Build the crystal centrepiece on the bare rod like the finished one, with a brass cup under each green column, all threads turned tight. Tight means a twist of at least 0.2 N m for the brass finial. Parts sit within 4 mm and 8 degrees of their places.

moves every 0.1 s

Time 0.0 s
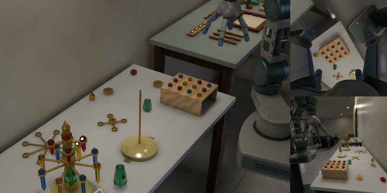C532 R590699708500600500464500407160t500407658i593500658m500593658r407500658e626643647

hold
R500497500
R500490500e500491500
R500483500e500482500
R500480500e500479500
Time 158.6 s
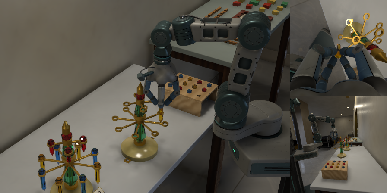C532 R515713591501600500504500600017t500482657i518500657m500518657r481500657e583635575

R452515488499487502500
R457515491500489502500
R468511495500492501500
R479508498499495501500
R490504501
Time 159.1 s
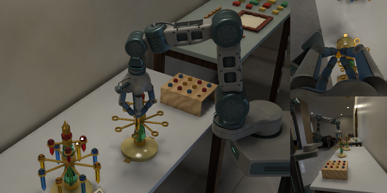C532 R496720586501600500486500599017t500482657i518500657m500518657r481500657e564636578

R497501502
hold
hold
hold
hold
R500504501499500501500
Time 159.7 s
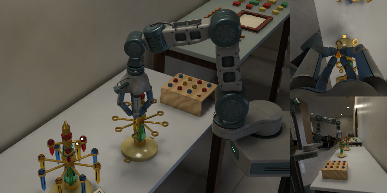C532 R495720586500600500485500599017t500482657i518500657m500518657r481500657e564636579

R500508501498500501500
R500510501m499492496
R500510501
R500512500m499492496
R501515500m499492496
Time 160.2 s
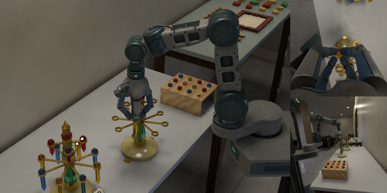C532 R495725587499600498485502599017t500482657i518500657m500518657r481500657e562636579

R500522500m499492496
R500529500m499492496
R499530500m499492496
R500527500500500500500m499492497
R500519500m499492497
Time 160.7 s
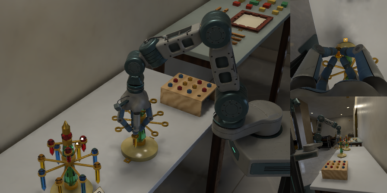C532 R495740587500600498485502599018t500482657i518500657m500519657r481500657e556638580

R500512500t500503498i494500497m499494497r507500497
R500505500t500501500i498500499m500498499r502500499
Rt500499500i501500500m500501500r499500500
Rt500497500i503500500m500503500r497500500
Rt500496500i504500500m500504500r496500500
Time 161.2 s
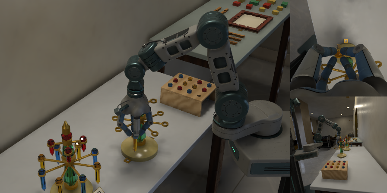C532 R495743587499600498485502599021t500480657i520500657m500520657r479500657e555638580

hold
Rt500497500i503500500
R500498500t500498500i503500500m500502500r498500500
R500489500
R500478500
